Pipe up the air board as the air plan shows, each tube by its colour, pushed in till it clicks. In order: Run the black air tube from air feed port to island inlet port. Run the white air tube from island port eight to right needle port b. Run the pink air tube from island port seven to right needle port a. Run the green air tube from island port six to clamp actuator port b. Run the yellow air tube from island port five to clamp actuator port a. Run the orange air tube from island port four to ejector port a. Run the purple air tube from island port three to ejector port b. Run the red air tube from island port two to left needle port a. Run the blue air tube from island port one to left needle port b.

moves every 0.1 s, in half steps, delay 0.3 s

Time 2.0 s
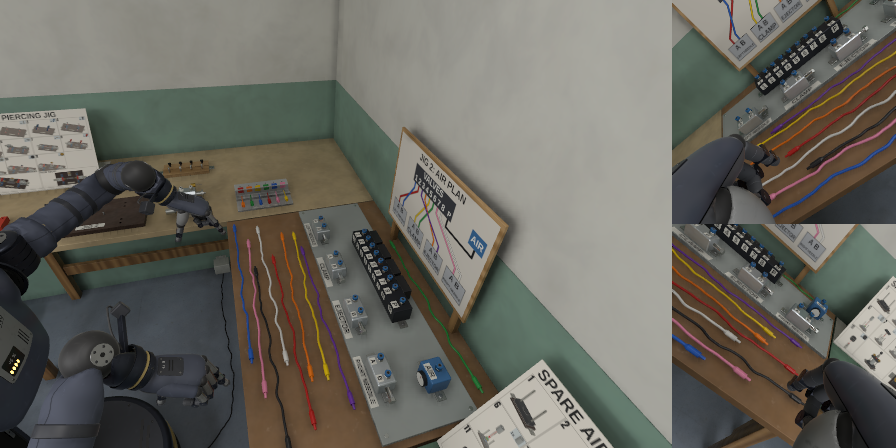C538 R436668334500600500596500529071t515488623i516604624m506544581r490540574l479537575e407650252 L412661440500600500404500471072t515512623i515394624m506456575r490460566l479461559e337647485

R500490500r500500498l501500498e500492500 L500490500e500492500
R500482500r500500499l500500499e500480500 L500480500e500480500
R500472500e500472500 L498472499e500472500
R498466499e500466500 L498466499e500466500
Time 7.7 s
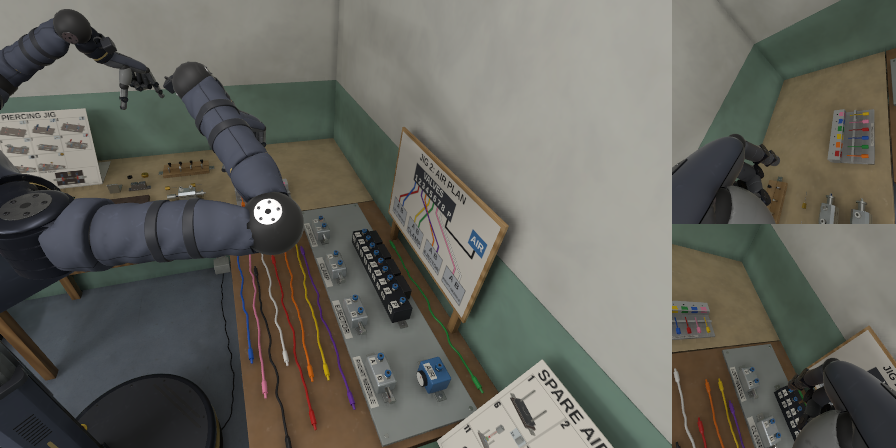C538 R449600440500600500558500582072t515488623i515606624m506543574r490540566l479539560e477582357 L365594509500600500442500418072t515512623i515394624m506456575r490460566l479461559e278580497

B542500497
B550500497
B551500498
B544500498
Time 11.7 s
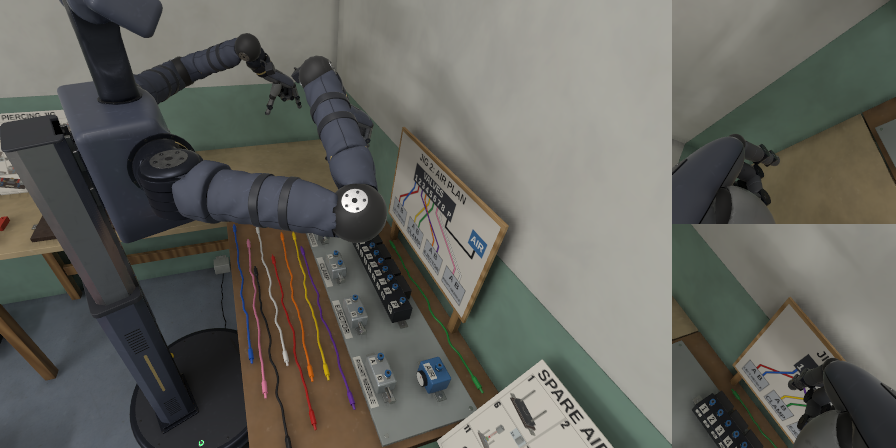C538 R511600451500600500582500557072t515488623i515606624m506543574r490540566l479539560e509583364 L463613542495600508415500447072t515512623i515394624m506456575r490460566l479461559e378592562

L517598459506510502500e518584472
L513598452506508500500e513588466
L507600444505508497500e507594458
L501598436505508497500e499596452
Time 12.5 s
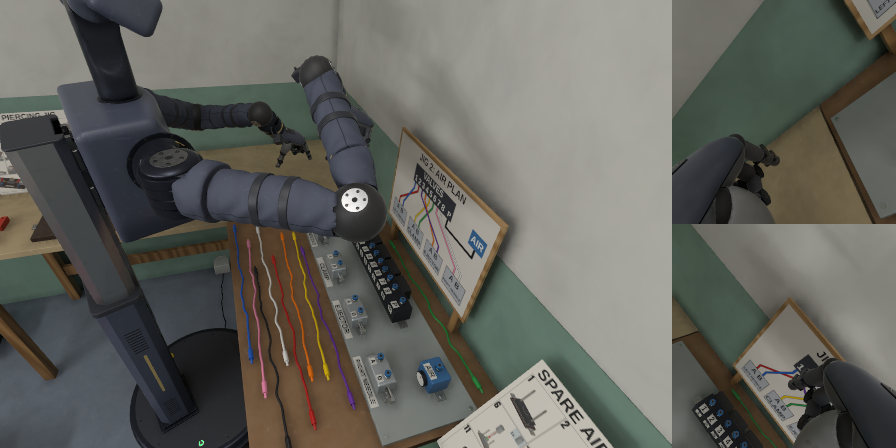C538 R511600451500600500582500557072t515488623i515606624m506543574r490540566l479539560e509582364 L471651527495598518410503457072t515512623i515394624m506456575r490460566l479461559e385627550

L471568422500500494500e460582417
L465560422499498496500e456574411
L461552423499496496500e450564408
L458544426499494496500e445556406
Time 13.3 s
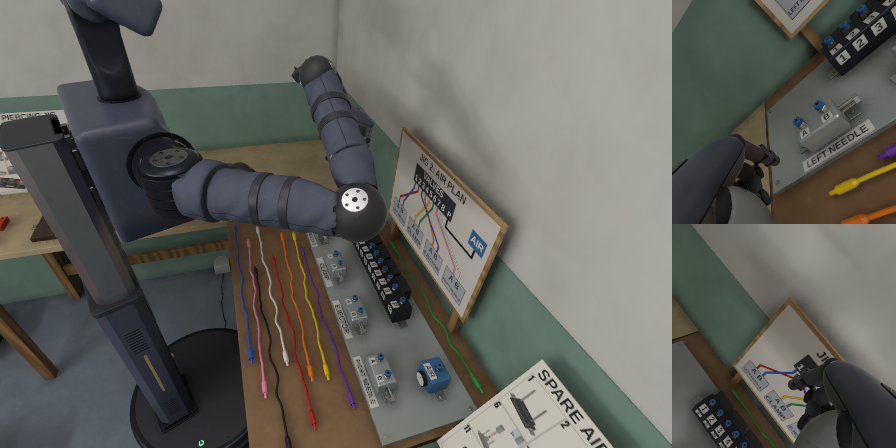C538 R511600451500600500582500557072t515488623i515606624m506543574r490540566l479539560e509582364 L460684492502598518410510458072t515512623i515394624m506456575r490460566l479461559e370661514

L452512456502488501500e443510412
L453506460501488502500e446502417
L455504467501488502500e451496422
L457502474503488503500e455490428
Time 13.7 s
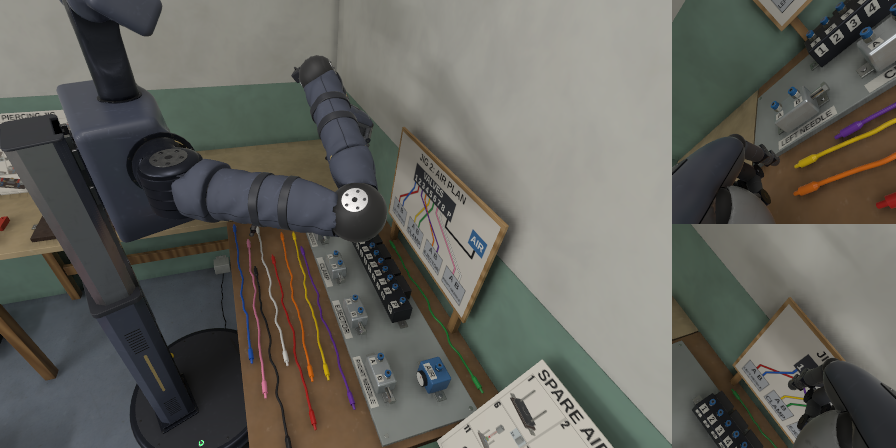C538 R511600451500600500582500557072t515488623i515606624m506543574r490540566l479539560e509582364 L451688481502599517413510452072t515512623i515394624m506456575r490460566l479461559e358668494

L460500479503488505500e461488436
L463500482503490505500e466486443
L467500485503490505500e470486450
L472498488503492505500e476486458
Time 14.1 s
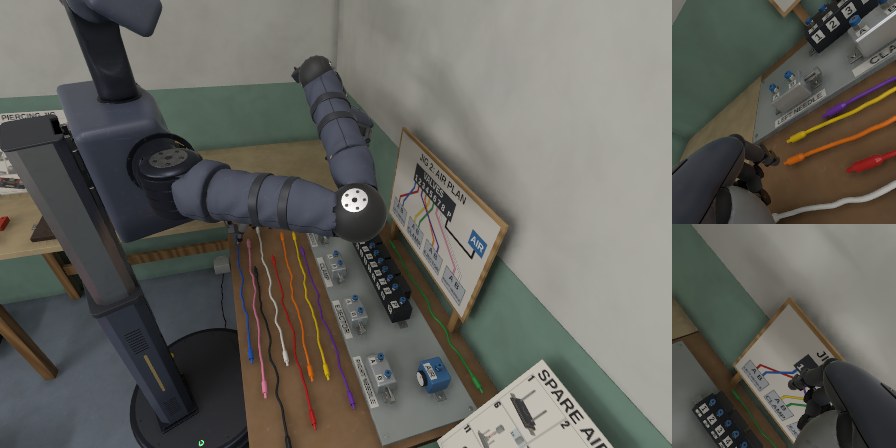C538 R511600451500600500582500557072t515488623i515606624m506543574r490540566l479539560e509583364 L440690472499598518418510444072t515512623i515394624m506456575r490460566l479461559e347667477

L478496490501494504500e482486466
L483498493501496502500e486490475
L489498495501496502500e490494483
Le496496491
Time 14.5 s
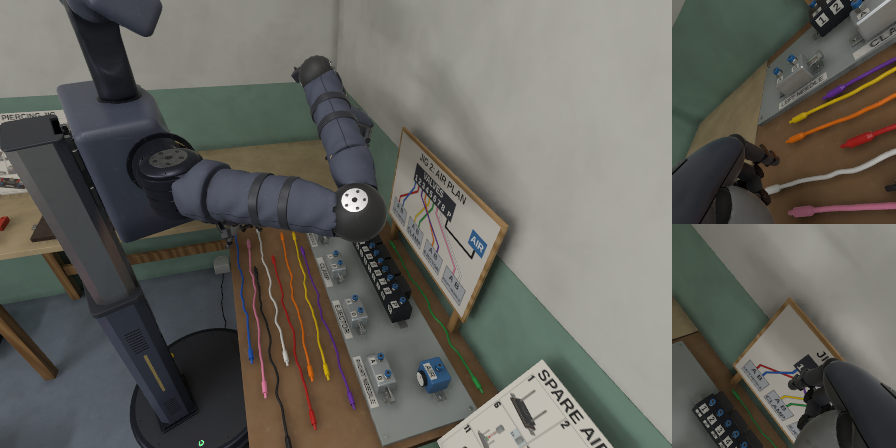C538 R511600451500600500582500557072t515488623i515606624m506543574r490540566l479539560e509583364 L432689469494598520422508438072t515512623i515394624m506456575r490460566l479461559e340664466

L498500499
hold
hold
hold
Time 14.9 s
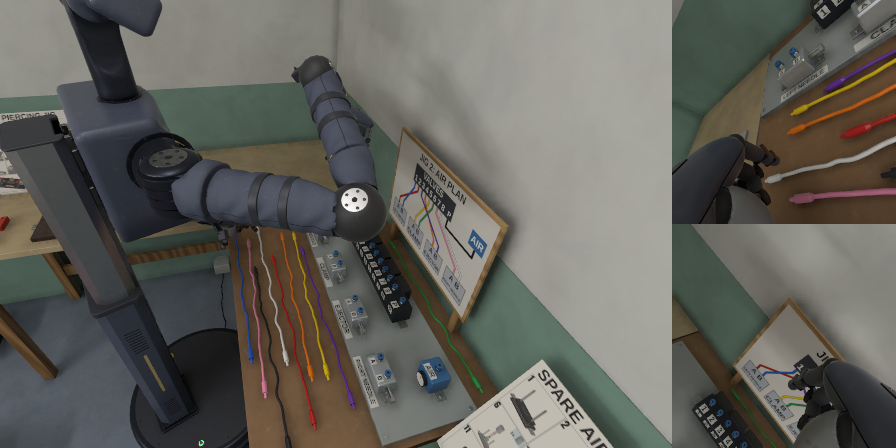C538 R511600451500600500582500557072t515488623i515606624m506543574r490540566l479539560e509582364 L430689468492598520424507436072t515512623i515394624m506456575r490460566l479461559e338662462

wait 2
R501502502502500501500
R503504505504502501500e502516501
R505506505505502503500e503526505
R504506507507502504500e503526505
R500500500500500500500e500502500
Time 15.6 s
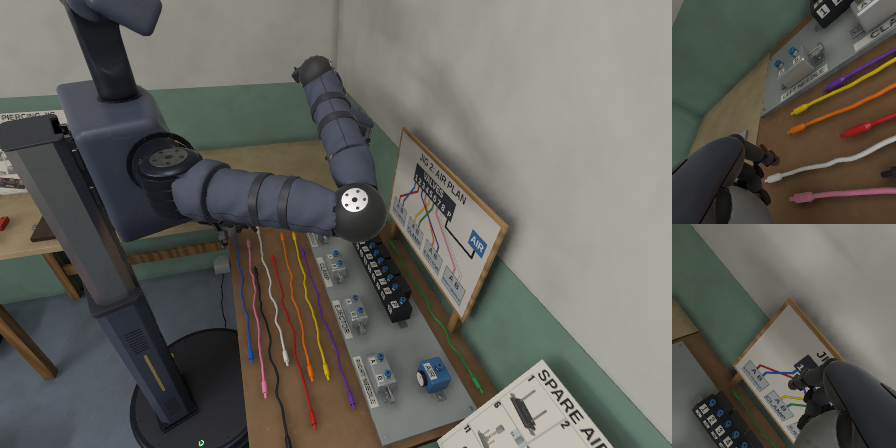C538 R511600451500600500582500557072t515488623i515606624m506543574r490540566l479539560e509583364 L430689468492598520424507436072t515512623i515394624m506456575r490460566l479461559e338662462

Re500492500
hold
hold
hold
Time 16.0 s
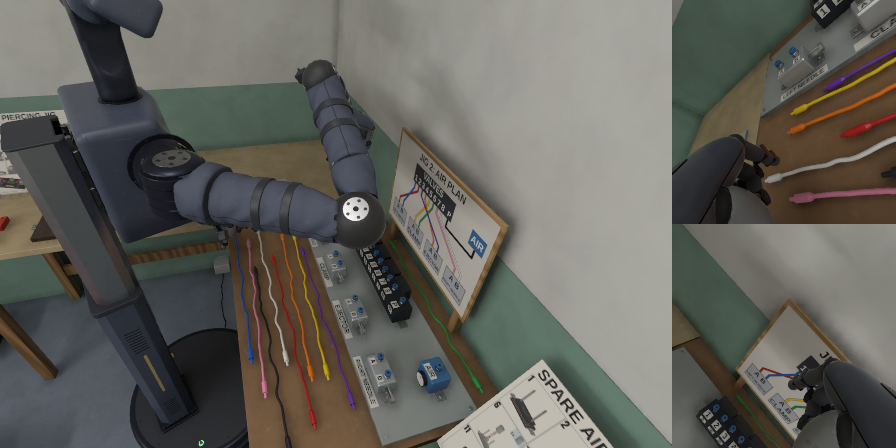C538 R512601452498600503583500556072t515488623i515606624m506543574r490540566l479539560e509586365 L430689468492598520424507436072t515512623i515394624m506456575r490460566l479461559e338663462

L500500500498500499500t500499500i500501500
L501500504493500494500t500491502i500509502
L504500509487502488500t500487501i500512501
L504500509483502485500t500486499i500515496
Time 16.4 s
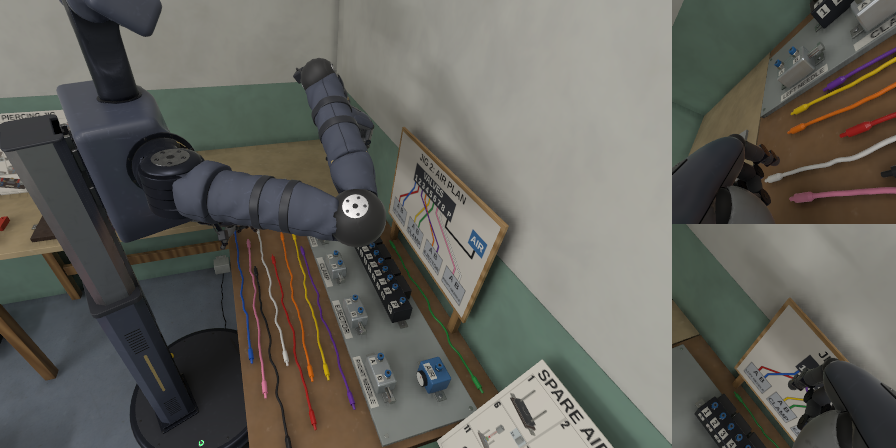C538 R511601452499600502582500557072t515488623i515606624m506543574r490540566l479539560e509586365 L430689468492598520424507436072t515512623i515394624m506456575r490460566l479461559e338662462

L504500509483502485500t500489494i500512491
L504500507485502488500t500489488i501513483e483502533
L503500505488502491500t501489484i501511487e490504537
L501500504493500494500t501488488i501510493
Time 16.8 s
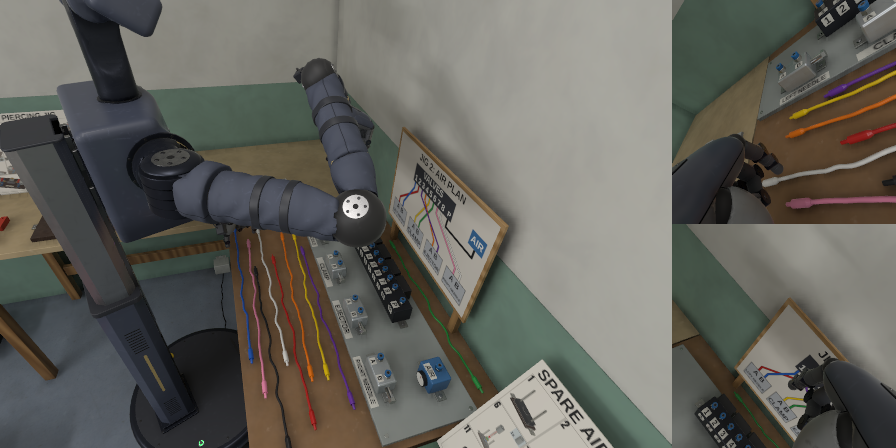C538 R511601452499600502582500557072t515488623i515606624m506543574r490540566l479539560e509586365 L431689469499599512423507436051t515499624i515409624m506456575r490460566l479461559e335662465

L501500502497500497500t501488494i501510499
Lt501491498i501505500
Lt501492500i501505500
Lt499500500i500503499m500500499
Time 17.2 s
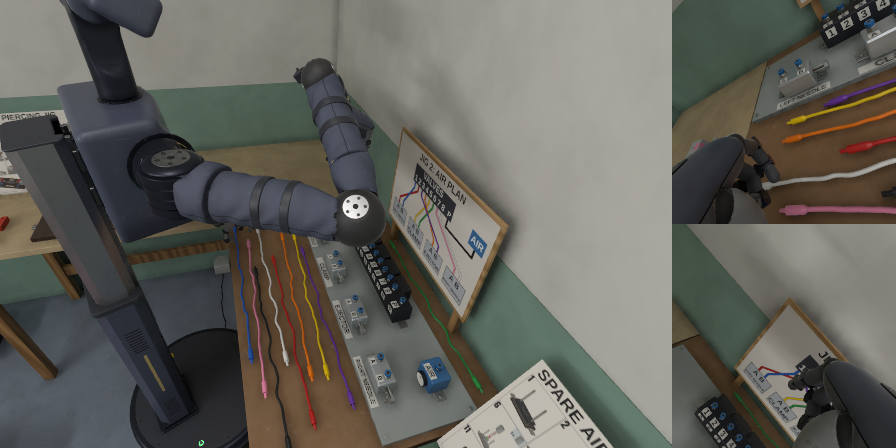C538 R511601452499600502582500557072t515488623i515606624m506543574r490540566l479539560e509586365 L431689470506600503423507436028t517484608i516425608m506456575r490460566l479461559e333662471

Lt499506500i500501500
Lt500499499i500502500
R499500502
R501502502502500501500 Lt501496500m500500501
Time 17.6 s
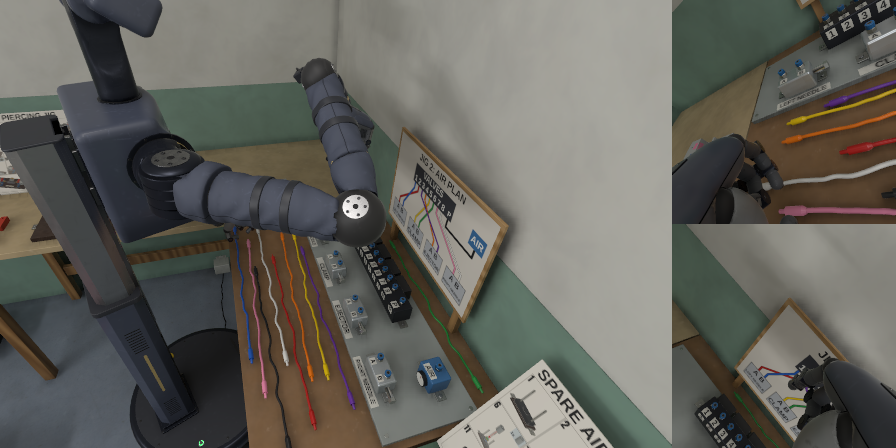C538 R511601452499600502582500557072t515488623i515606624m506543574r490540566l479539560e509586365 L432689470507600503423507436014t517474607i517433608m506456574r490460566l479461559e332662471

R503502503506502502500e501512498 Lt500498500i500502500
R500500500500500500500e500502500 Lt501492497i502509496m500500498r500499498l500499499
Re500492500 Lt501485494i503515492m500500497r500500497l500500497
Lt502483492i503515491m500500497r500500497
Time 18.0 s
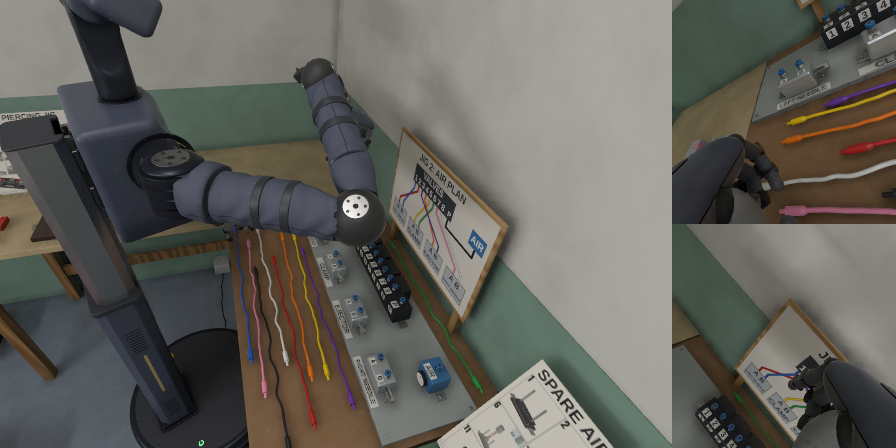C538 R511601452498600503582500557072t515488623i515606624m506543574r490540566l479539560e509586365 L432689470507600503423507436013t517473606i518435608m506456574r490460566l479461559e332662471

Lt501487495i501508496m500500497r500500497l501500497
Li500503500m500500497r500500497
Lt501493497m500500497r500500497l501499498
Lt499510504i498492505m500500503r500500502l500500502
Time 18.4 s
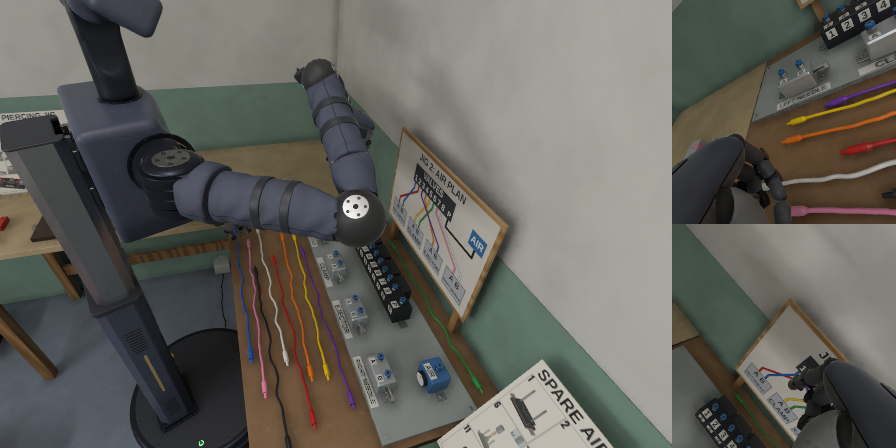C538 R511601452498600503582500557072t515488623i515606624m506543574r490540566l479539560e509586365 L432689470507600503423507436000t518460601i520448601m506456571r490460563l479461557e332662471

L499500502t500512503i498488504m500499504r500501503
L499500518t499512504i498489504r500501503
L499498541m500500502r500500502l500500502
L500498560t500502501
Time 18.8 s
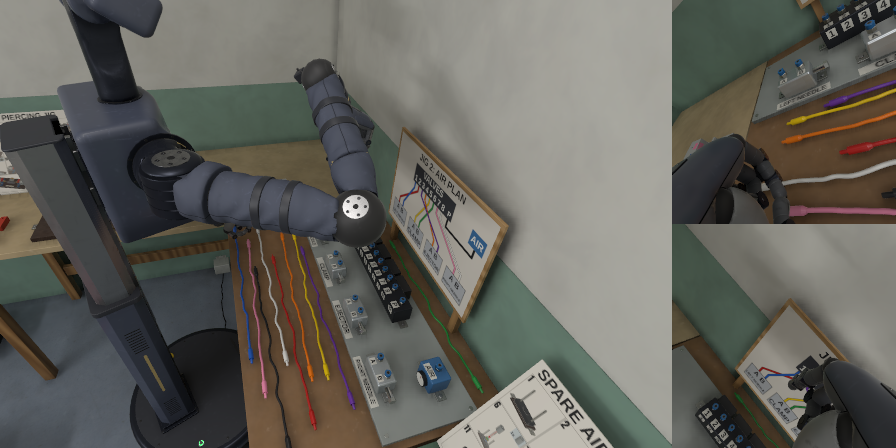C538 R511601452498600503582500557072t515488623i515606624m506543574r490540566l479539560e509586365 L432689470507600503423507436000t518459603i519446604m507456569r491460561l479460555e332662471

L502500571r499499501l500500502
L501500566m500500501r499499501
L500498560
L501498550r500500501
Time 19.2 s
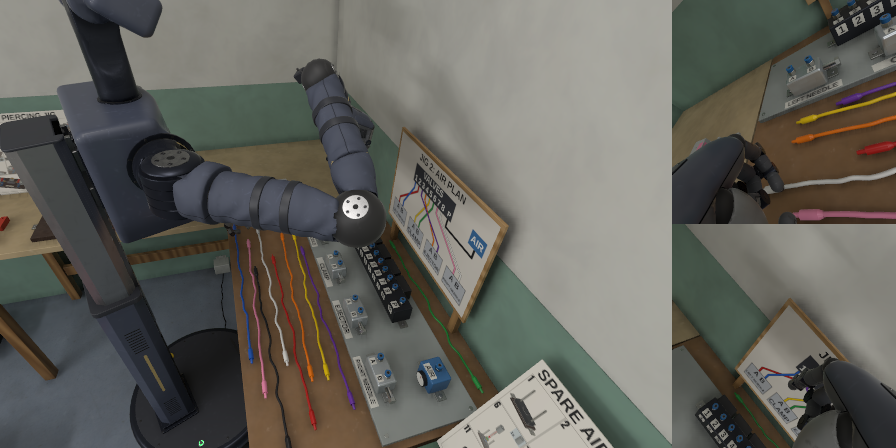C538 R511601452498600503582500557072t515488623i515606624m506543574r490540566l479539560e509586365 L431689478507600503423507436010t517471607i517435608m507456573r491460565l479461558e332662476

L501500542e498496537
L500500525
hold
hold
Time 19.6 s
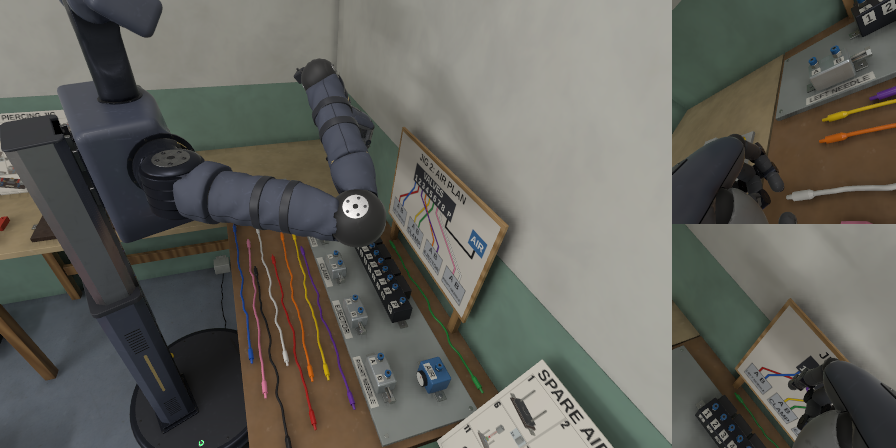C538 R511601452498600503582500557072t515488623i515606624m506543574r490540566l479539560e509586365 L432689491507600503423507436010t518471607i517435608m507456574r490460566l479461560e331662485

hold
hold
hold
hold
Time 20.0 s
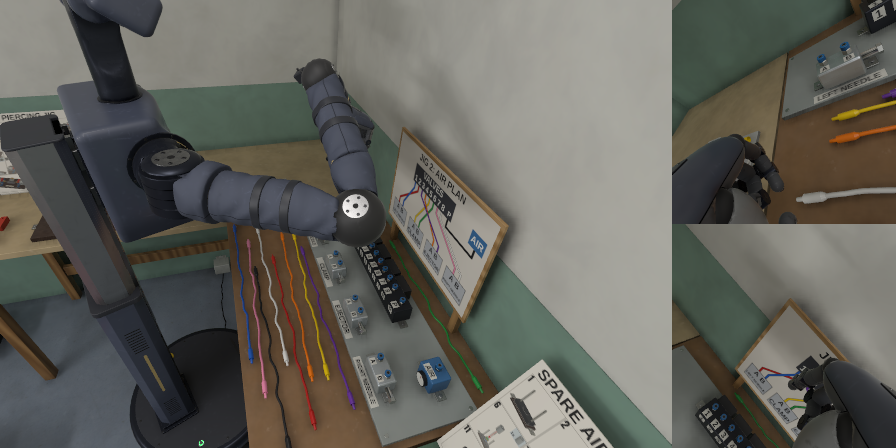C538 R511601452498600503582500557072t515488623i515606624m506543574r490540566l479539560e509586365 L431689494507600503423507436010t518471607i517435608m507456574r490460566l479461560e331661488

R499500502502500501500
R501502502e502510501
R503502503504502501500e501520504 L500500500
R507504506506502502500e501526502
R507506506508504502500e500528506
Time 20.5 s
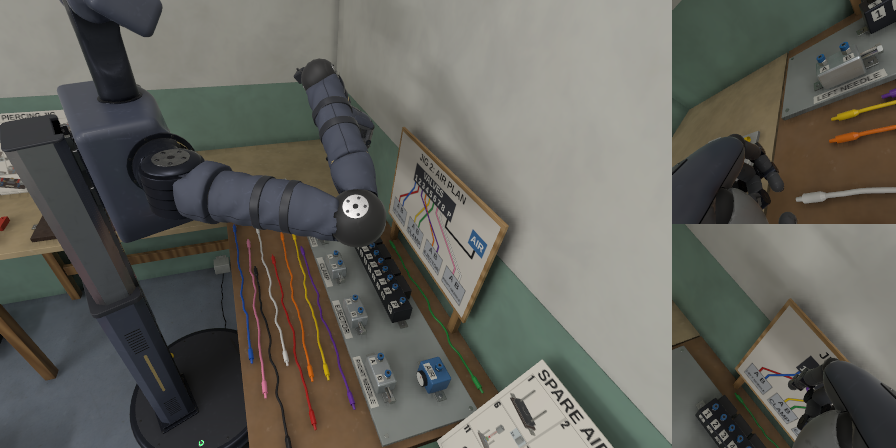C538 R511601452498600503582500557072t515488623i515606624m506543574r490540566l479539560e509586364 L431689494507600503423507436010t518471607i517435608m507456574r490460566l479461560e331661488

R509506506510506503500e499530502
R511508505511506505500e498536501
R514510504513506506500e495542503
R516514500513508506500e494550500
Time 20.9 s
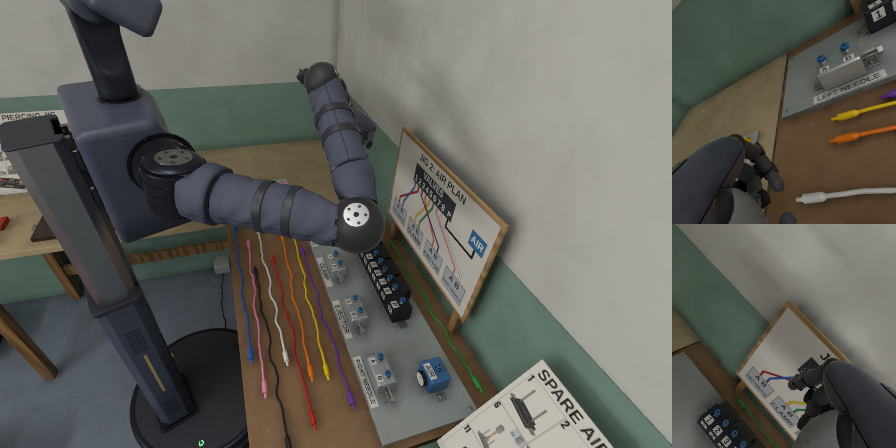C538 R513602453497600508583498555072t515488623i515606624m506543574r490540566l479539560e509591365 L432689494507600503423507436010t518471607i517435608m507456574r490460566l479461560e331662488

R521514498513512506500e492554500
R527516493515514506500e487556501
R528520487517518507500e482560491
R532526480516520509500e478562490
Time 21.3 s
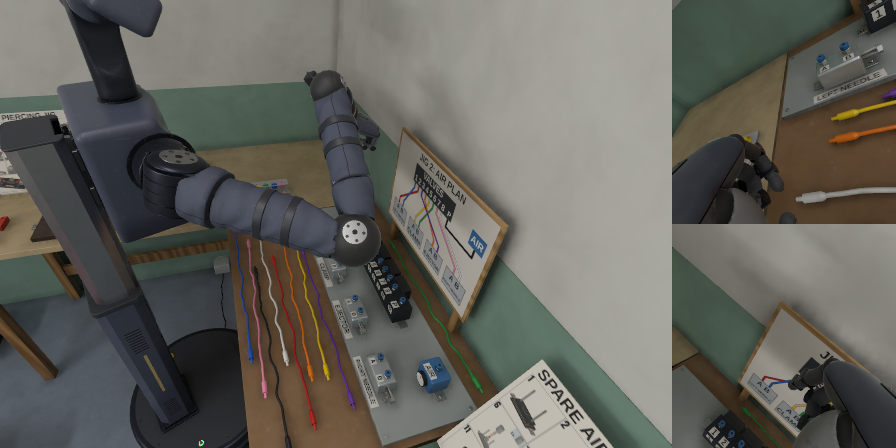C538 R515604455494598517586497551072t515488623i515606624m506543574r490540566l479539560e508600366 L431689494507600503423507436010t518471607i517435608m507456574r490460566l479461560e331662488

R536530473514522508500e473564491
R541534463514526508500e468566487
R541538455512528509500e463564484
R542544443510530509500e458562480
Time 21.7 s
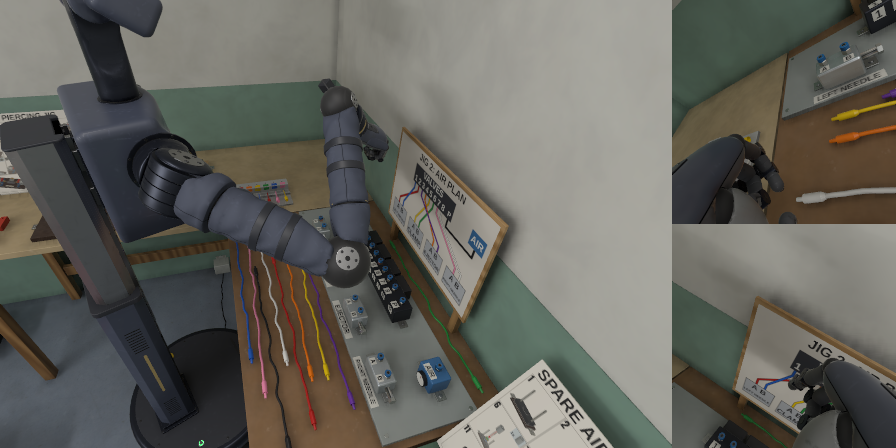C538 R521607453492596528591496541072t515488623i515606624m506543574r490540566l479539560e505612364 L432689494507600503423507436010t518471607i517435608m507456574r490460566l479461560e331662488

R543550433510534509500e453560475
R542556422508538510500e448558471
R539558409504538509500e444552470
R535562400500540508500e441546465
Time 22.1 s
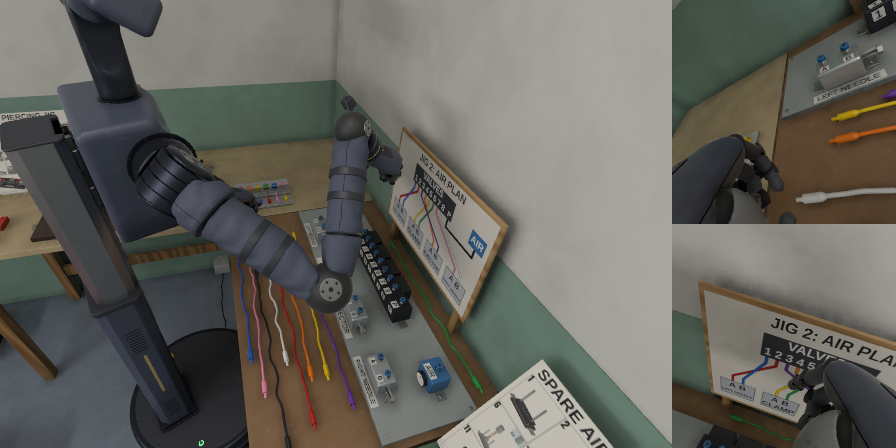C538 R531616443492591540598501519072t515488623i515606624m506543574r490540566l479539560e497626361 L432689494507600503423507436010t518471607i517435608m507456574r490460566l479461560e331661488

R529564392498542508500e437540464
R521560383496542507500e436534462
R513558375494540507500e434526461
R505556373492540508500e434520461
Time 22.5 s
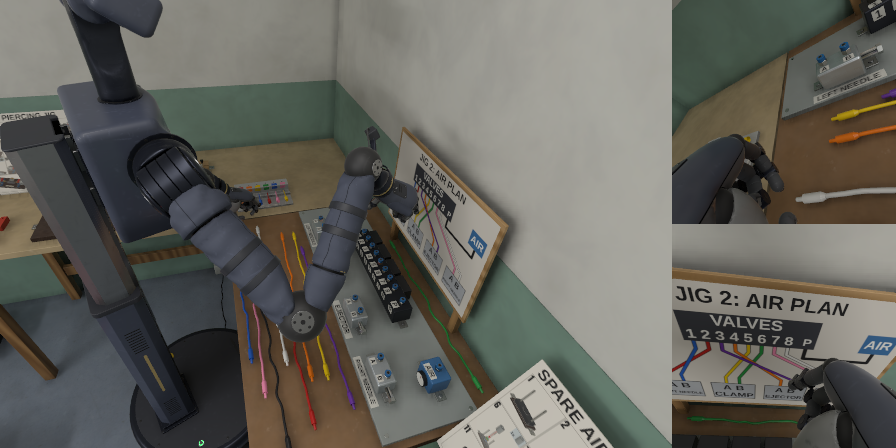C538 R540629424497589546599508491072t515488623i515606624m506543574r490540566l479539560e484638354 L431689494507600503423507436010t518471607i517435608m507456574r490460566l479461560e331662488

R498550371488540507500
R491544371486538505500
R486536376486534505500
R480528383486532505500e445500464
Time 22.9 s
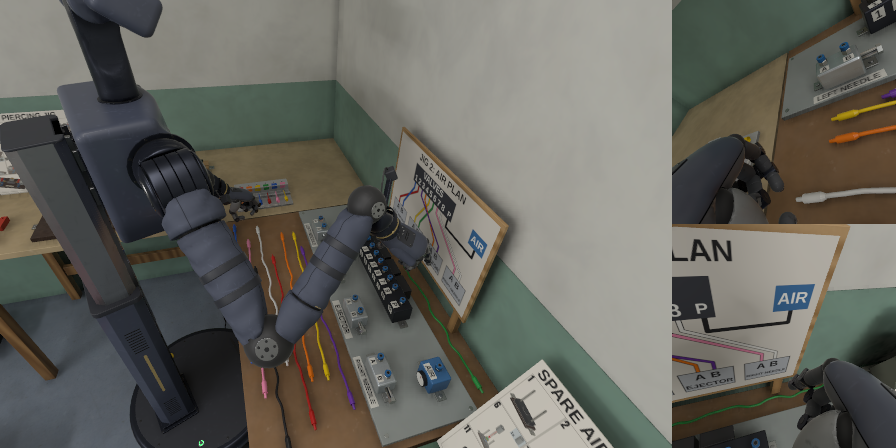C538 R544642398506590542591512461072t515488623i515606624m506543574r490540566l479539560e470645345 L432689494507600503423507436010t518471607i517435608m507456574r490460566l479461560e331661488

R476522388485530502500e449494466
R476516398485528502500e454492471
R475510410485524502500e461490475
R476504421487520503500e465490478
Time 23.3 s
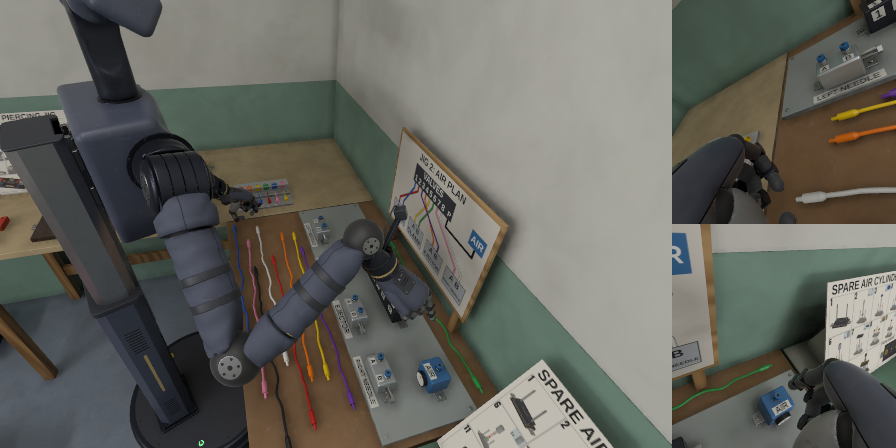C538 R542650370512594531577511437072t515488623i515606624m506543574r490540566l479539560e457646337 L431689494507600503423507436010t518471607i517435608m507456574r490460566l479461560e331661488

R478502434489518501500e472490482
R483500448490514499500e477492485
R486498461492510500500e482494489
R490498475496506501500
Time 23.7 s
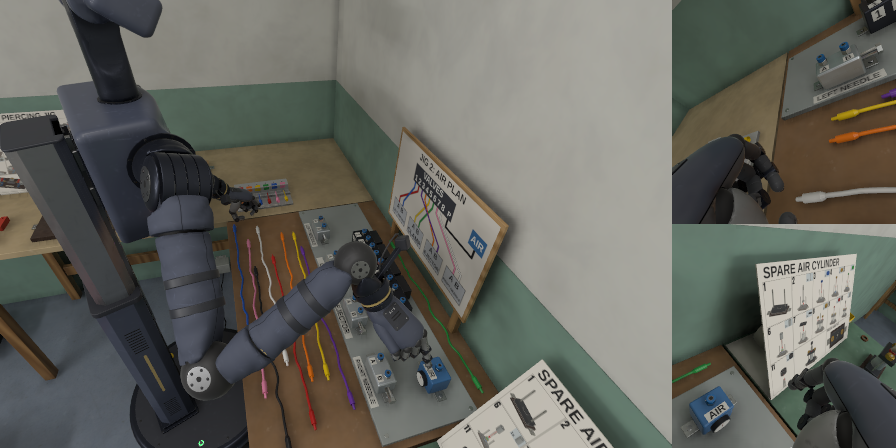C538 R536652349516597519564504424072t515488623i515606624m506543574r490540566l479539560e447644332 L431689494507600503423507436010t518471607i517435608m507456574r490460566l479461560e331662488

R495500488498504501500
hold
R500500500
hold
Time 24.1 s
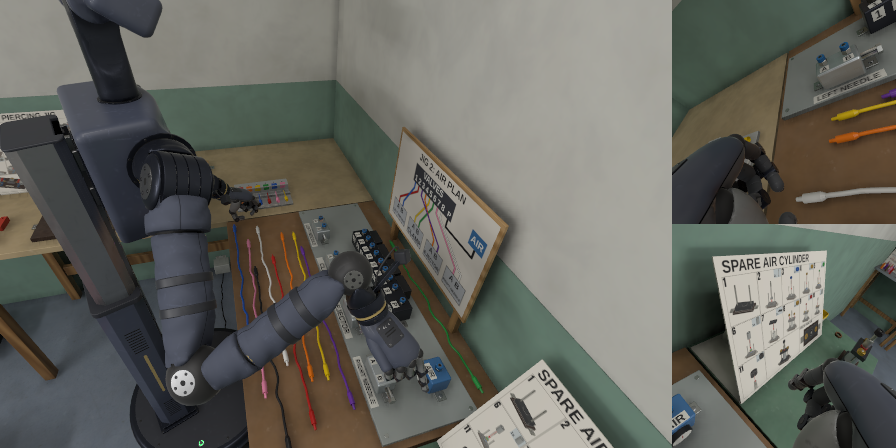C538 R533652339517598513558500418072t515488623i515606624m506543574r490540566l479539560e443643329 L431689494507600503423507436010t518471607i517435608m507456574r490460566l479461560e331662488

hold
R525516507t500507502i500493502
R553534512t500512502i500489502
R572548517t500511501i500488501
R584556521t500510499i500489495e555494513
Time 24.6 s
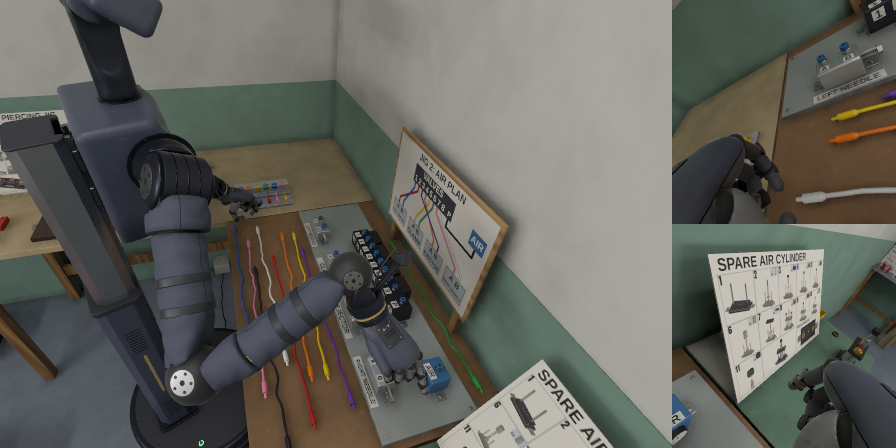C538 R533652339517598512557500418072t515488623i515606624m506543574r490540566l479539560e443643329 L431689494507600503423507436010t518471607i517435608m507456574r490460566l479461560e331662488

R587558522t500508494i500490490
R587558522t500510488i501488483
R587560522501498498500t501511484i501490487
R587560522t501510488i500497493
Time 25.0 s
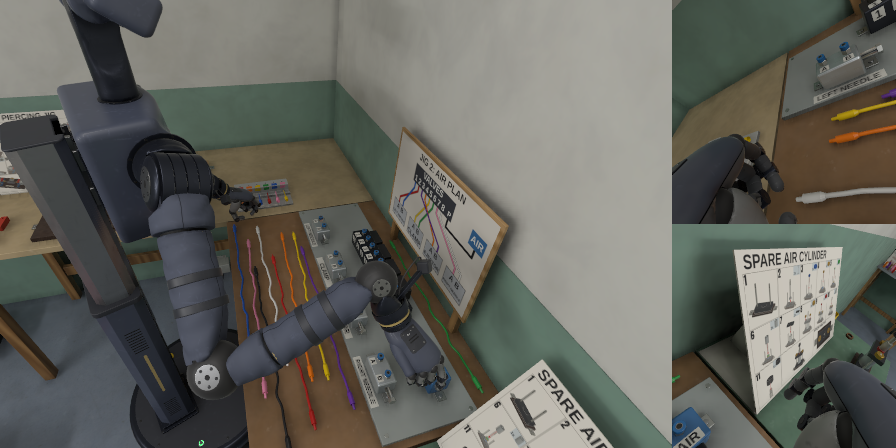C538 R547662342516598512557500418050t515501625i515590625m506543574r490540566l479539560e453642332 L432689494507600503423507436010t518471607i517435608m507456574r490460566l479461560e331662488

R584564521t500505493i500498498
R580564520t499500500i500497499
R568564518t500506499i501491498m500500498r500501498l500500498
R554560517t500501499i500500501m500500501r500501500l500501500
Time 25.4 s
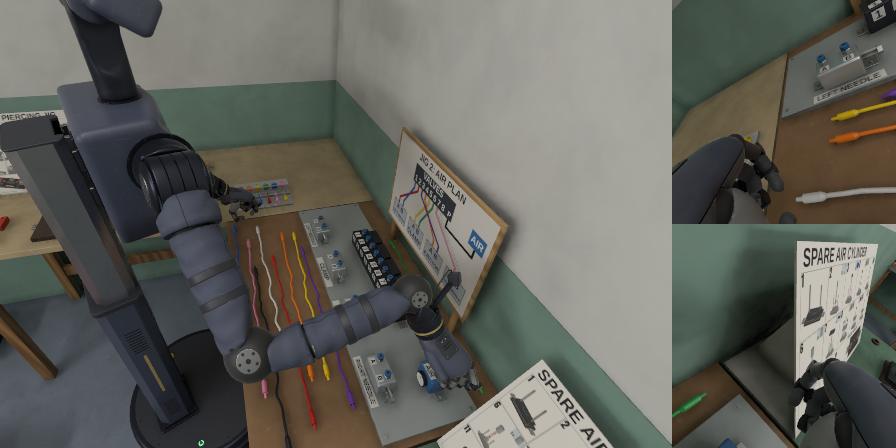C538 R566675347516598512558501418029t517516609i516577608m506543574r490540566l479539560e467642339 L431689494507600503423507436010t518471607i517435608m507456574r490460566l479461560e331662488

R538554512m500500501r500500501l500500501
R527544509i499504501
R515524506
hold
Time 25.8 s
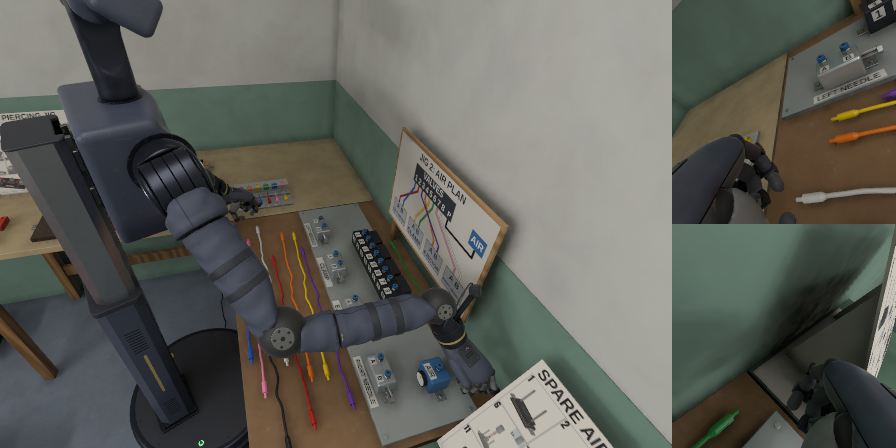C538 R581689351516598512558501419022t516520607i517571607m506543573r490540565l479539559e478642351 L432689494507600503423507436010t518471607i517435608m507456574r490460566l479461560e331662488

hold
R498500499
R502504501
R512524508
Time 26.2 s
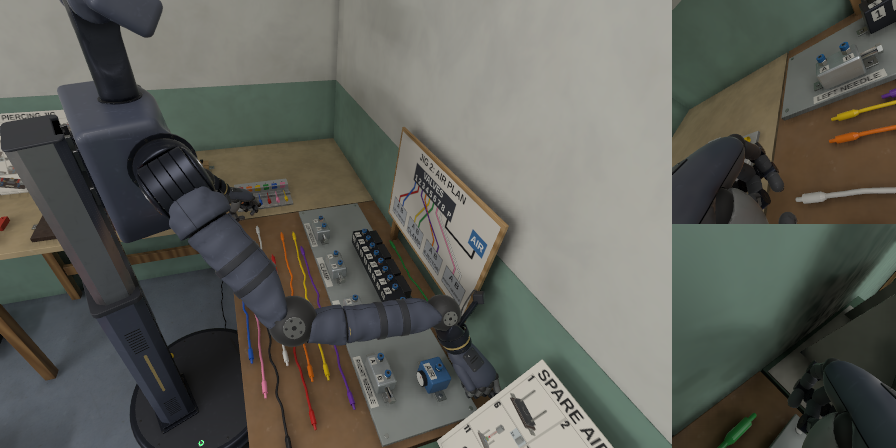C538 R585695352517598512558500419026t516518606i516575608m506543574r490540566l479539560e482642356 L432689494507600503423507436010t518471607i517435608m507456574r490460566l479461560e331662488

R523544515
R528550518
R526546517
R517536513
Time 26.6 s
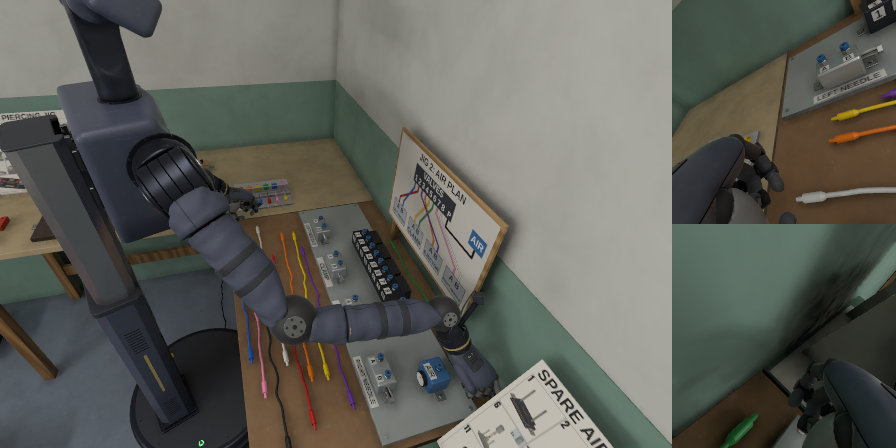C538 R586697352517598512558500418026t516518606i516575608m506543574r490540566l479539560e483642357 L431689494507600503423507436010t518471607i517435608m507456574r490460566l479461560e331662488

R508526508
hold
R500502500
hold
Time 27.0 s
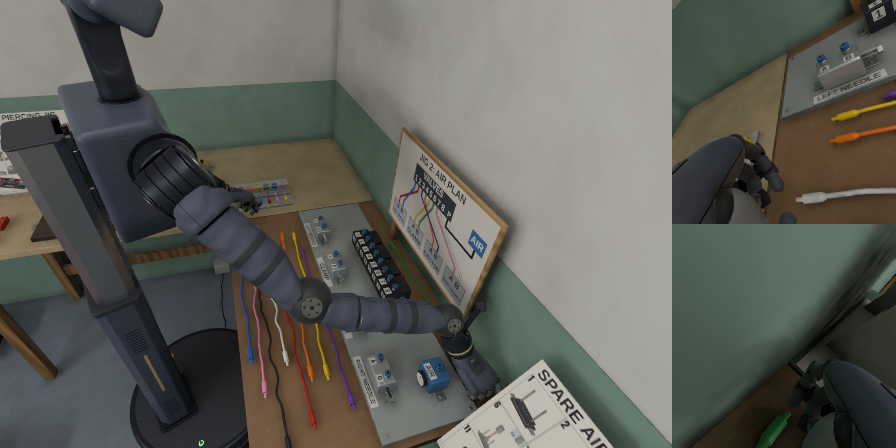C538 R591706356517598512558501419026t516518606i516575608m506543574r490540566l479539560e490640367 L432689494507600503423507436010t518471607i517435608m507456574r490460566l479461560e331662488

hold
R500506500
R500510500
hold
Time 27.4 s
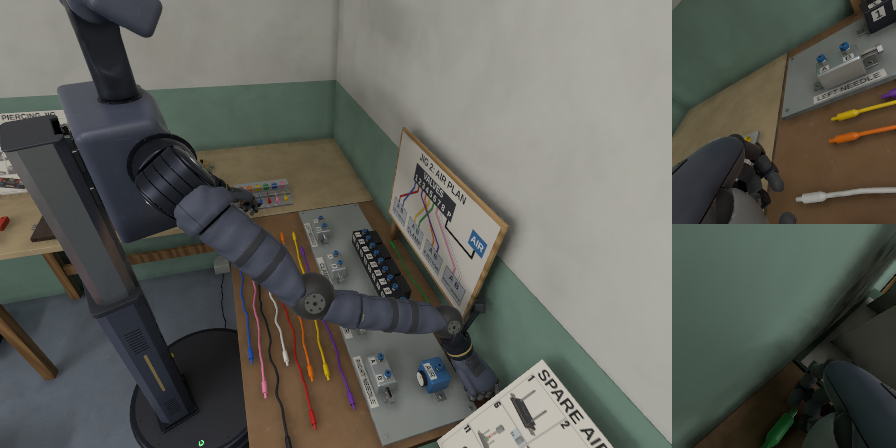C538 R591708356517598512558500419026t516518606i516575608m506543574r490540566l479539560e490639368 L431689494507600503423507436010t518471607i517435608m507456574r490460566l479461560e331662488

hold
R500504500t501500500
R502502501t501503500i501496500
Rt501504500i501495500
Rt500504500i501495500
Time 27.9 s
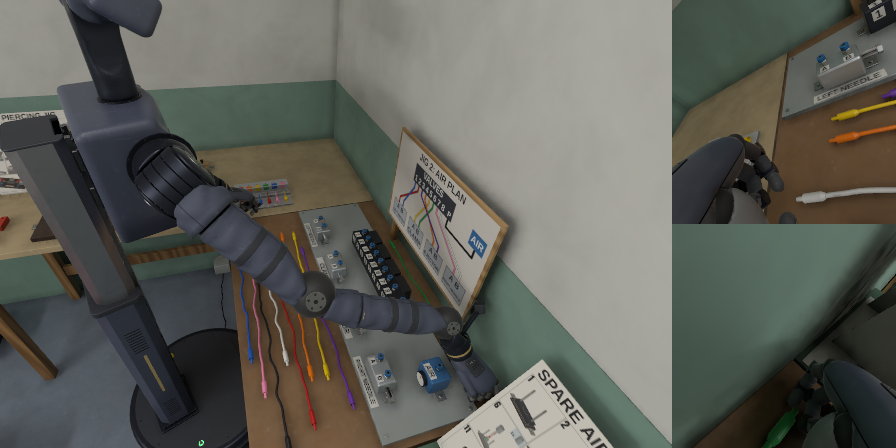C538 R591709356517598512558500419026t516518606i516575608m506543574r490540566l479539560e491639369 L431689494507600503423507436010t518471607i517435608m507456574r490460566l479461560e331662488

R500502500i500495500
Rt500502500i500495500
Rt500502500i500495500
Rt500504500i500495500
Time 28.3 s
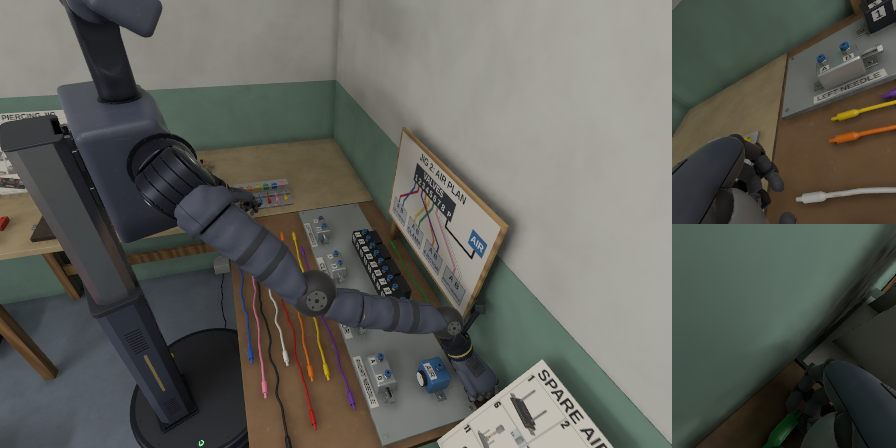C538 R592709356517598512558500419020t517521606i517570607m506543574r490540566l479539560e491638369 L431689494507600503423507436010t518471607i517435608m507456574r490460566l479461560e331662488

Rt499500500i500498500
Rt500507498i501493497m500500499r500500498l500500499
Rt501515495i503486493m500500497r500500497l501500497
Rt502520493i504483490m500500497r500500497
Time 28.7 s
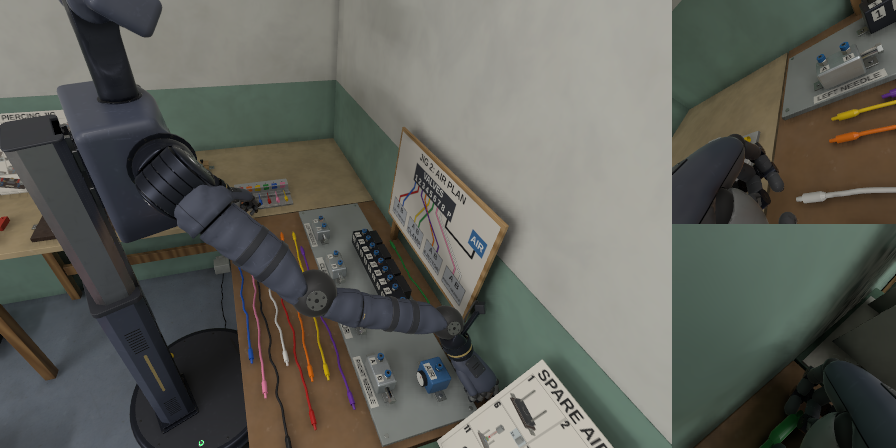C538 R592709356517598512558500419016t517523606i517566608m506543574r490540566l479539560e491638369 L431689494507600503423507436010t518471607i517435608m507456574r490460566l479461560e331662488

Rt501510497i501492496m500500497r500500497l501501497
Rt502506499i501496500m500500497r500500497
Rt502503500i500498502m500500497r500500497l500500498
Rt502506498i500495500m500500497r500500497l500500498
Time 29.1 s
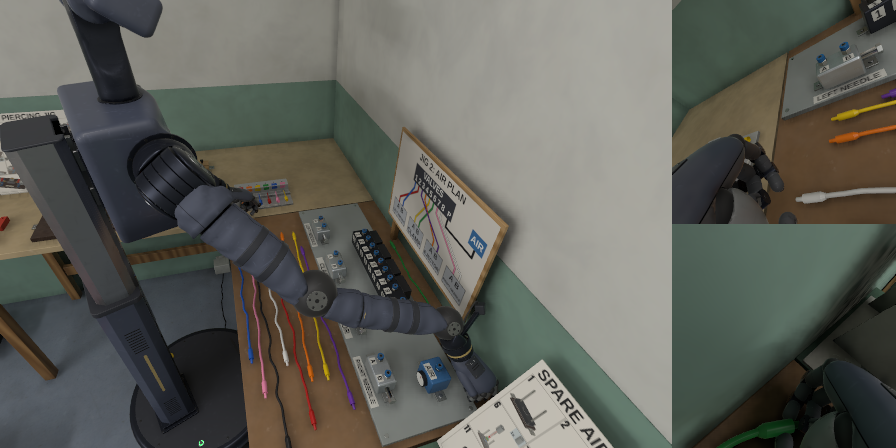C538 R592710356517598512558500419001t517533603i519556603m506543571r490540563l479539557e491638369 L432689494507600503423507436010t518471607i517435608m507456574r490460566l479461560e331662488

Rt502507497i501492498m500500497r500500497l500500498
hold
Rt501506497i502490496m500500497r500501498l500501498
hold
